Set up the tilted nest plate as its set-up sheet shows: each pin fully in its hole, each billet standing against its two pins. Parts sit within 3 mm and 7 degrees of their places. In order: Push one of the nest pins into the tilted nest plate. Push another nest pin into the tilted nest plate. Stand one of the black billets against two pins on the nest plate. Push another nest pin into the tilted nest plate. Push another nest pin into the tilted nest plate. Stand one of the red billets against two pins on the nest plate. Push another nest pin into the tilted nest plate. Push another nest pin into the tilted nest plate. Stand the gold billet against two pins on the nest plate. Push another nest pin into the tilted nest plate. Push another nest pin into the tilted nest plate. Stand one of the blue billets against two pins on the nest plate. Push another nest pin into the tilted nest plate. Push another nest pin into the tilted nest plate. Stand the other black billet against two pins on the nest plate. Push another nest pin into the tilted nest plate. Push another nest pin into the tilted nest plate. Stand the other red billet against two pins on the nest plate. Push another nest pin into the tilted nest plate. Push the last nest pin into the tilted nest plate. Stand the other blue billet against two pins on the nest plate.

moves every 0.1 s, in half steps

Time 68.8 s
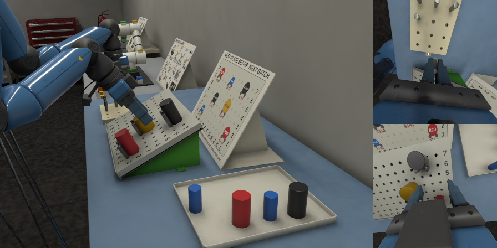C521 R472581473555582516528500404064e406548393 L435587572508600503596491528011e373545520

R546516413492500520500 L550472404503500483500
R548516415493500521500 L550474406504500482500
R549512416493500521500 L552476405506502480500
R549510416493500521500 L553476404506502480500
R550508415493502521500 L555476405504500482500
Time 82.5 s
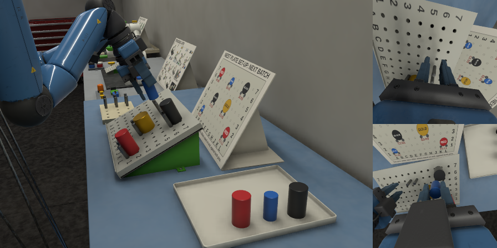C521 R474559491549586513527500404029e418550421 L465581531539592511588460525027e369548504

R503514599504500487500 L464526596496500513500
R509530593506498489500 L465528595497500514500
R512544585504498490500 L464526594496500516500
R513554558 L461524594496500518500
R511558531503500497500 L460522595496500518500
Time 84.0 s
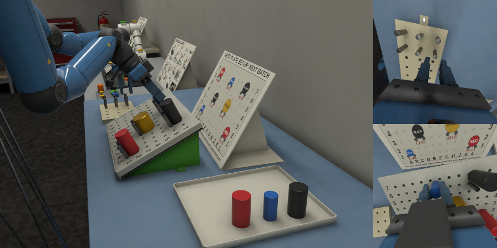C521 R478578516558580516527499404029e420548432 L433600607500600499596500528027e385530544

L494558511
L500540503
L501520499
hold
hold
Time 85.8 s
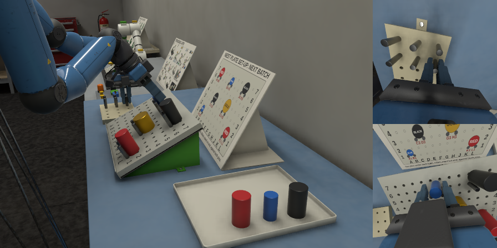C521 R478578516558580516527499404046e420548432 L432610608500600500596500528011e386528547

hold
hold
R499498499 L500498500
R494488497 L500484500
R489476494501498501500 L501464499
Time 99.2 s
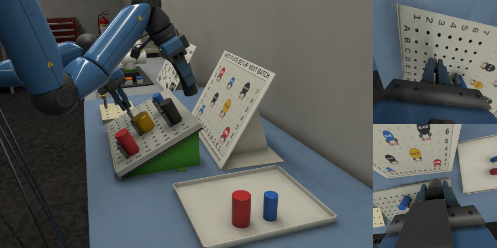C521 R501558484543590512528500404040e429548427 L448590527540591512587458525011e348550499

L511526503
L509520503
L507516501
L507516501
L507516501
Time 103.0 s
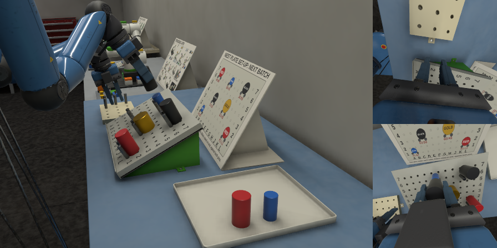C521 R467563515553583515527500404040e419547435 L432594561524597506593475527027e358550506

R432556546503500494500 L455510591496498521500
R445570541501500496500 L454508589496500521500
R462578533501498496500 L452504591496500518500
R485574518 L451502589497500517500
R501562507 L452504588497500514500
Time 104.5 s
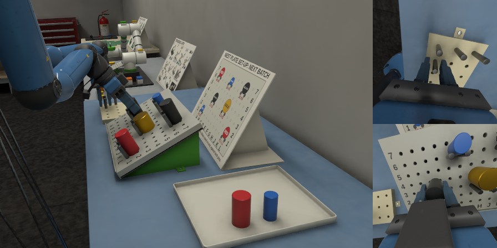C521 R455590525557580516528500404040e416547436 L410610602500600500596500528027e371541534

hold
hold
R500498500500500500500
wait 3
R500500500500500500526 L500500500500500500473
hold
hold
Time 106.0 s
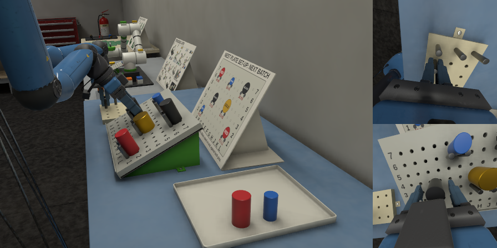C521 R455590525557580516528500404066e416547436 L411610602500600500596500528011e371541534

R491484497 L500478500
R484468493 L503458497
R477446483 L508438489
R480432466499500501500 L518430476500500497500
R497438438499500504500 L539440452501500493500
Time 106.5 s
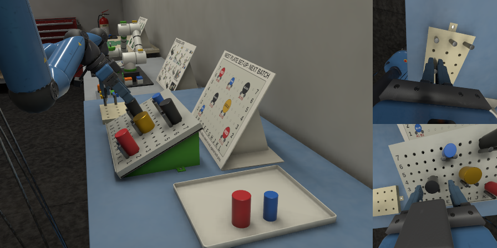C521 R451577520556581516528500404066e415548433 L414596599502600501596498528011e370542531

R515456414499500504500 L556458429503500491500
R533480401497500506500 L566470419503500489500
R545500398497502509500 L570476418504500484500
R550516401496502510500 L569478419504500482500
R552522405494500511500 L567476420504500479500
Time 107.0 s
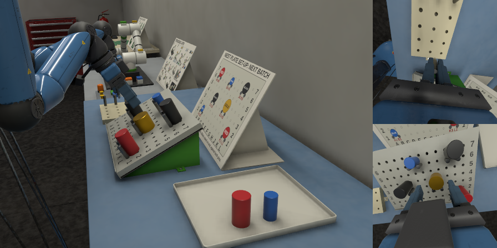C521 R461575493550586514528500404066e414550413 L432588576515599505595484527011e369546519

R552526408496500513500 L566472422506500477500
R553526409496502513500 L565470420506500477500
R555524411496502513500 L565466420504502479500
R557522411494500514500 L565464420503502480500
R560520411494500514500 L565464420504500482500
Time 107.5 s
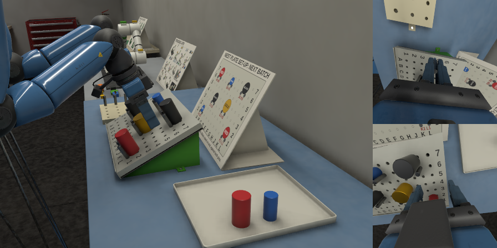C521 R476582468537592511528500404066e407549402 L449579554534593510590464526011e365548509

R562518412494500514500 L563468425504500484500
R563516413494500514500 L562478429503500489500
R565512415494500514500 L556492443
R566510413494502514500 L539506469500500497500
R567510415494502514500 L523514489
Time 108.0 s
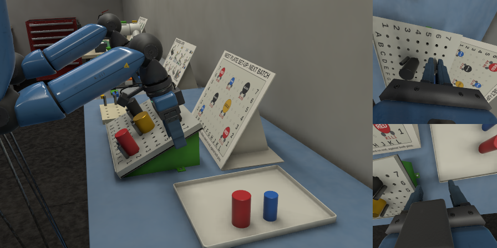C521 R494586444524597508528501404066e407550409 L463576540540591512587458525011e368548506

R569508416493500513500 L508512497
R569506416493500513500
R569504416494500511500
R572504416496500510500
R573504418496500507500
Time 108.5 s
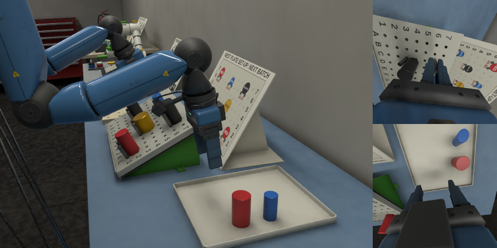C521 R512588421513599505528501404066e425549413 L464577539541591512587458525011e369548506

R572506419496500507500
R567514426
R556522440497502503500
R534526463
R515522484
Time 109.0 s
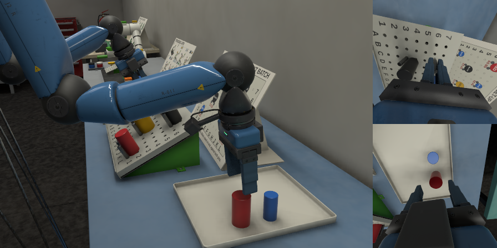C521 R526593405509600504527501404066e441546410 L464577539541591512587458525011e369548506

R504512496
hold
hold
hold
hold
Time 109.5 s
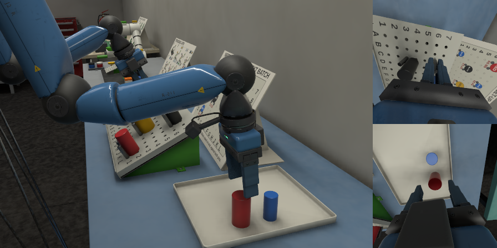C521 R526594405509600503527500404066e442546410 L464577539541591512587458525011e369548506

R500520500 L506514503
R499542501 L511528506
R497554503 L513530507
R499552501 L511524506
R500542500 L509520503
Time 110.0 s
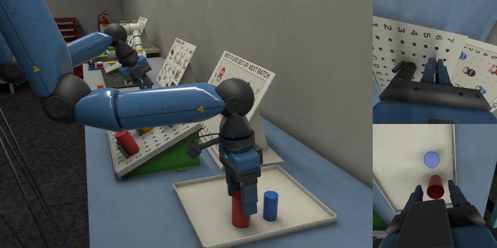C521 R526606405509600503527500404066e441546410 L467584541541591512587458525011e370548506

R500528500 L507516501
R500512500 L507516501
L507516501
L504510501
hold
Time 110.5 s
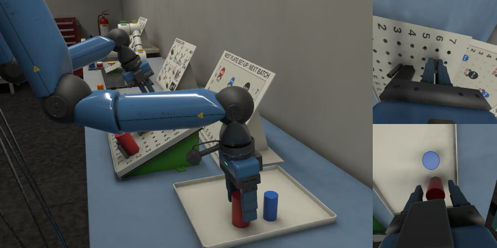C521 R526609405509600503527500404066e441546410 L468588541541591512587458525011e371548507

hold
L500500500
R500500500
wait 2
R500500500500500500460 L500500500500500500516
R500500500500500500460
R500500500500500500460
R500500500500500500460
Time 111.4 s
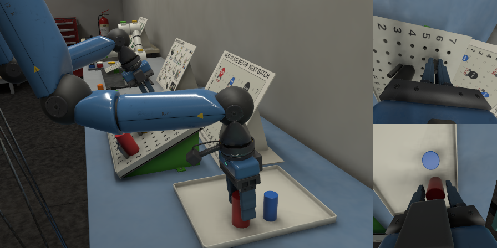C521 R526609405509600503527500404048e441546410 L468588541541591512587458525011e371548507

R500500500500500500460
R500498500500500500490
R500494500500500500490 L497494500
R500484500500500500490 L491482497
R500470500 L482470502
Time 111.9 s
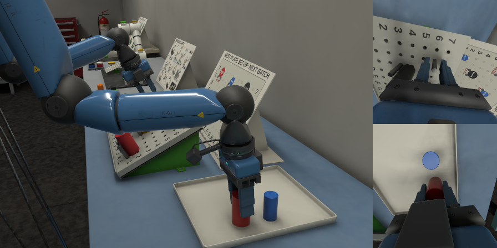C521 R526608405509600503527500404039e441546410 L468586541541591512587458525027e370548507

R499454499 L469460517
R499448499 L459466541500500503500
R499452501 L459490570500500508500
R500466503 L461514591501500513500
R501484501 L464528596502498516500
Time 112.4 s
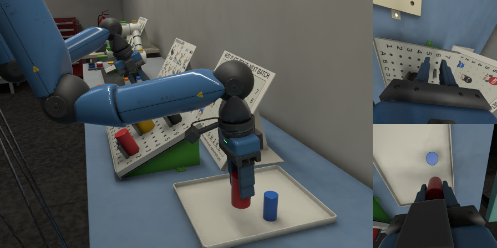C521 R526596405509600503527500404039e441546410 L458581555536593512589462525027e370547510

L462532595504498518500
L461530594504498521500
L460526592504498521500
L457522595504498521500
L455520596504496524500
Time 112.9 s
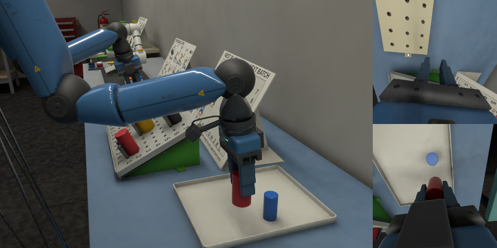C521 R526596405509600503527500404039e441546410 L447589581518597515594479526027e377544521

L454518595504496524500
L454516592504498521500
L454514592504498518500
L452516594503498514500
L454524589503498511500
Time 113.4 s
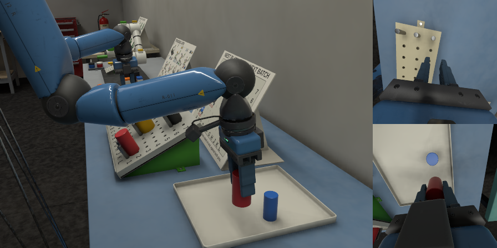C521 R526596405509600503527500404039e441546410 L435595608499598518596496527027e383535537

L462538575503500508500
L476556547
L490562518501500501500
L499548504
L503528500
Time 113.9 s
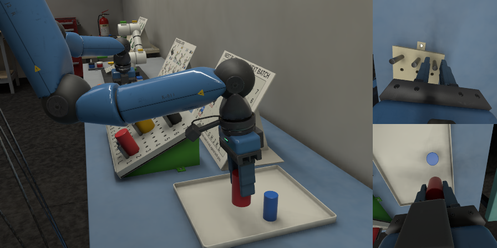C521 R526596405509600503527500404039e441546410 L429608619494598519596500528027e386528547

L500512497
hold
hold
hold
L500500500500500500473
hold
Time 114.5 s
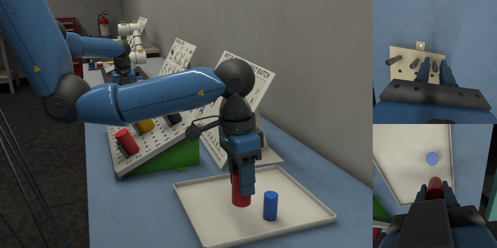C521 R526596405509600503527500404039e441546410 L429610619494598519596500528027e387528547

hold
hold
hold
hold
L500498500
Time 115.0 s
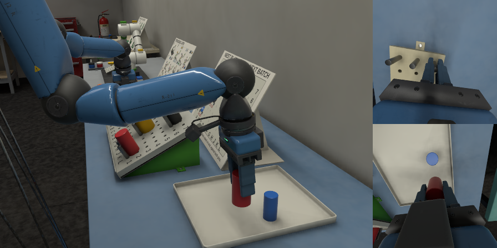C521 R526596405509600503527500404039e441546410 L429610619494598519596500528011e387528547

R499494510 L500484500
R499488521 L500468500
R497480542499498499500 L501448493
R496472566500498497500 L506432483
R495466585 L517436457501500496500
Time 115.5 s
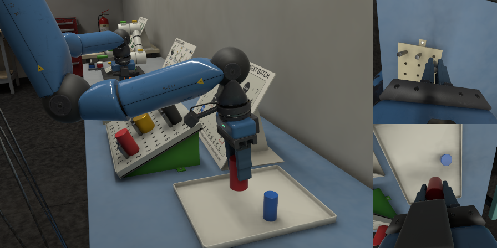C521 R526591417511599503528499404039e441546412 L431597616495598520596499528011e385531543

R493464595503500497500 L528450429501500493500
R493464598503500494500 L535466411503500489500
R491466598503500494500 L539474406504500484500
R488466598504500493500 L540478405504500482500
R484466599504500490500 L540476405503500480500
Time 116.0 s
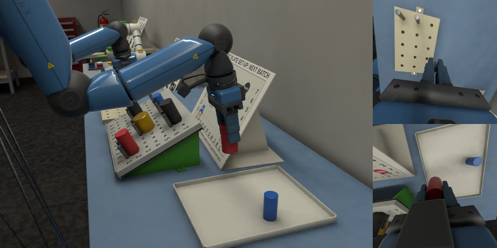C521 R524582444516599505528500404039e440546419 L441588592509597524595485527011e378542526

R481468599504500490500 L539474406504500479500
R479470598504500490500 L540472408506500477500
R477470598504500490500 L540470408504500479500
R474472598504500490500 L539466409506500480500
R469474596503500489500 L538464408504500482500
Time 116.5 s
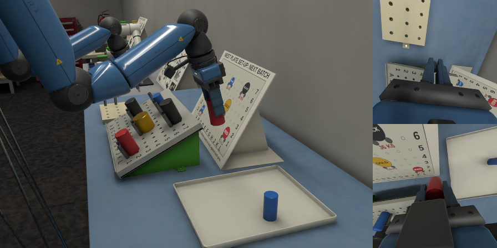C521 R517575471526596507527500404039e439546427 L451579566527592529590465526011e370547511

R465476595503500489500 L536466409504500484500
R464480591504498490500 L538474416503500489500
R464482582504498490500 L539486426501500493500
R471486564503500491500 L531502452
R479490544503500494500 L521514479500502497500
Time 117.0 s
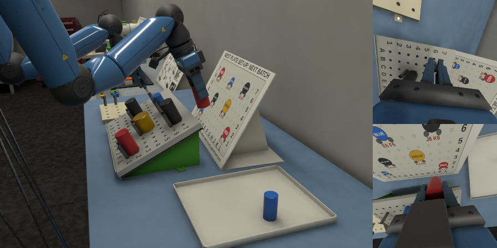C521 R509570493535593509528499404040e436545434 L461576548534589531587458525011e369548505

R489494523 L510512493
R496498507 L503504497
hold
R499498499
hold
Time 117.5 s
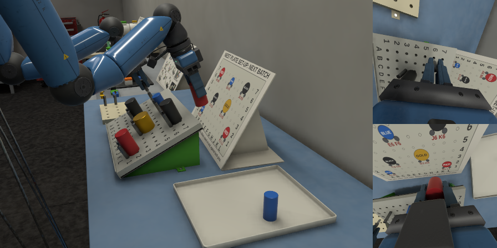C521 R508570495535593510528500404040e436545435 L462577547535589530587457525011e369548505

hold
L506516503
L511530506
L513530504
L511524503
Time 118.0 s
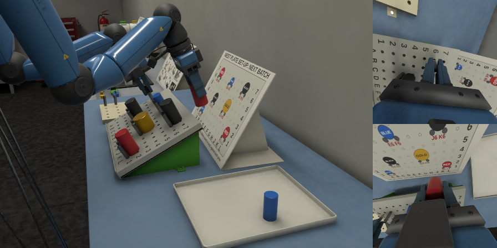C521 R508570495535593510528500404040e436545435 L464583548535589530587458525011e369548506

L509520503
L507516501
L507516501
L507516501
hold
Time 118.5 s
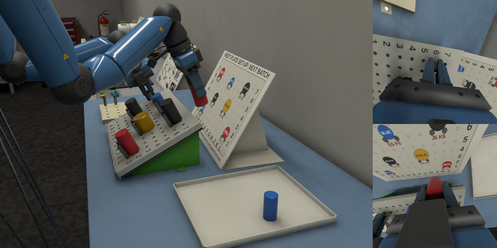C521 R508570495535593510528500404040e436545435 L466587549535589530587457525011e371548506

L500502500
hold
hold
L500502500499500501516
hold
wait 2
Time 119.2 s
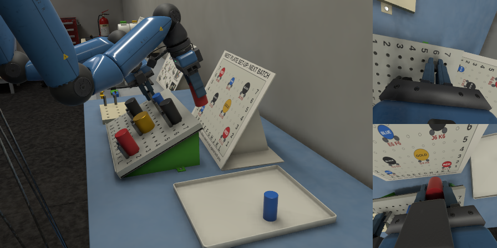C521 R508570495535593510528500404040e436545435 L466587549534589530587458525012e371548506

hold
L500500500
R494496506 L496492499
R487494516 L490478496
R478492534500500497500 L479464502
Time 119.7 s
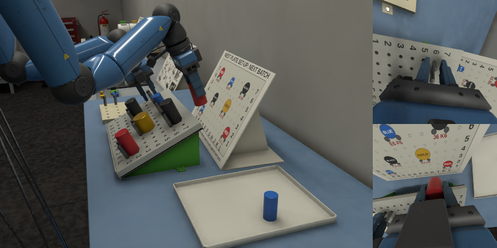C521 R507570497535593510528500404040e436544436 L465586548534589530587458525027e370548506

R462488555501500496500 L463456514
R451486572501500496500 L455468537497500503500
R444486582503500494500 L449494563494500506500
R440488587503500491500 L450516579493500510500
R437490587504500490500 L451530584490502513500
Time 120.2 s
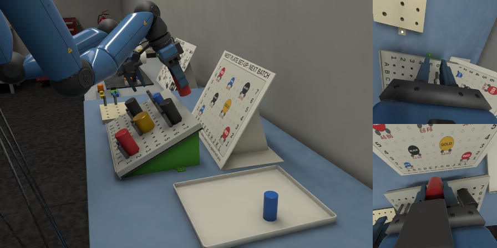C521 R494567517540591511528500404039e433542445 L453581561531591527589463526027e368548508

R434496581504500490500 L455534582487502516500
R430500577504500490500 L452534579486502517500
R428506575503498491500 L450528579486502517500
R427514574501498493500 L448524581486502517500
R441528563503500494500 L447522579486502517500
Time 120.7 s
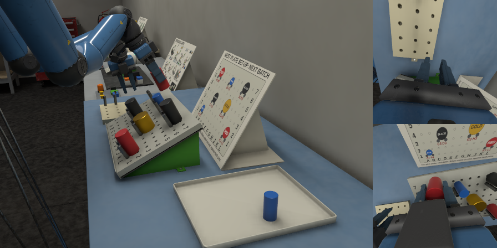C521 R475568539548587513528499404039e426538456 L440590584516598513594480528027e374544521

R463544543 L444518580487500516500
R486548523 L444514580489500514500
R499540507 L442512578490502516500
R503528500 L442516578492502514500
R500516497 L444524577494500509500
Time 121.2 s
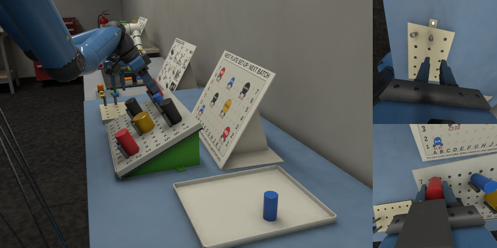C521 R470580545549586514528500404040e424537459 L425595606502600502596497528027e378536539

R497508497 L455540560496500504500
R497502497 L476558533
L492558511501500501500
L499542501
L501524499
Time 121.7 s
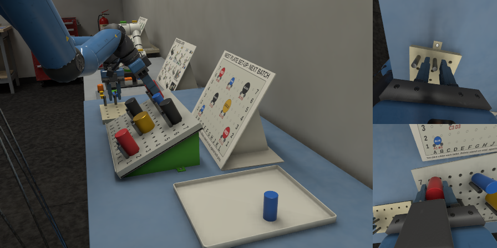C521 R470581545550586514528500404040e424537459 L419608615500600499596500528027e379530548

hold
hold
hold
hold
R497502497499500501517 L499500499500500500473
hold
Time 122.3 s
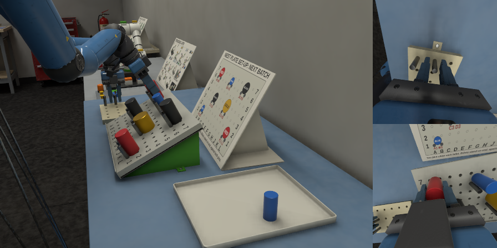C521 R470581545550586515528500404040e424537459 L419610615500600500596500528027e379530548

hold
L500498500
hold
hold
R497492497 L500490500
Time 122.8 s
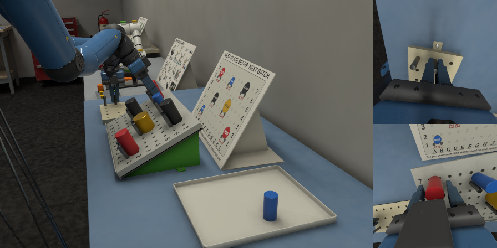C521 R470581545549586514528500404057e424537459 L419610615500600500596500528011e379530548

R491478497 L500474500
R484458490 L500454492
R480438477 L501436479
R496434456499500501500 L505438452500500497500
R522448432497498503500 L511460418501500493500
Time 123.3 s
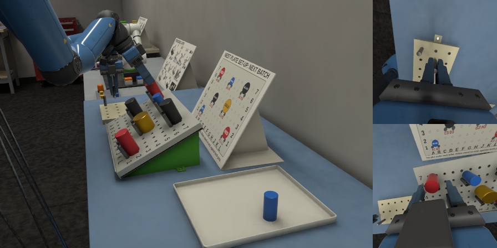C521 R467569540549586514528500404057e423539456 L419597610501600501596499528011e377535542

R546472413496498507500 L515480397503500489500
R562494409496498510500 L518490391503500486500
R569508413496496510500 L519494390504500484500
R570516418494496511500 L518494391504502482500
R569520419493496513500 L515492394504502479500
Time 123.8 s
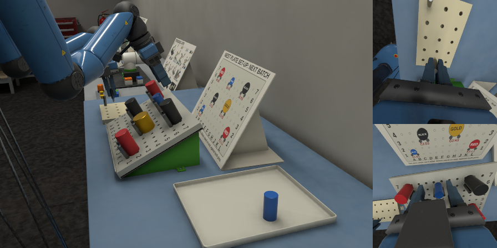C521 R483567516540591513531499405057e428544442 L423593581515599505595484527011e365547517

R566522416493494513500 L514490392504500479500
R565522415493494513500 L515490391504500479500
R563520413493494516500 L514488392504500479500
R562520412492494517500 L514486392506500480500
R560520411492494517500 L512486394506500483500
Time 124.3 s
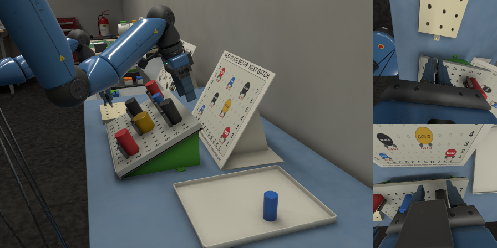C521 R501573493526596509538498407057e434545433 L427590551533594510590465526011e346550496

R557518411492494517500 L512492397503500486500
R555516411490494516500 L515502405501500490500
R555516408490494516500 L517512429500502494500
R553516406492494517500 L515522465
R552516405492494517500 L513522490499500499500
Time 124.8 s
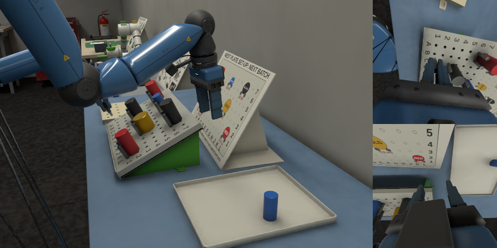C521 R516578467509600502544498410057e444544429 L430591530540591512587458525011e334548492

R552516405493494516500 L507512499
R550514404492494514500
R549512402492494514500
R548510401493494513500
R548510401494496511500
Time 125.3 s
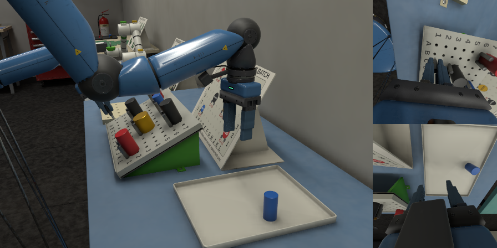C521 R531582437493600496550500413057e459538421 L431593530541591511587458525011e334548492

R546512402494496509500
R546514402496496507500
R545518406496498504500
R541526416497500503500
R529532439
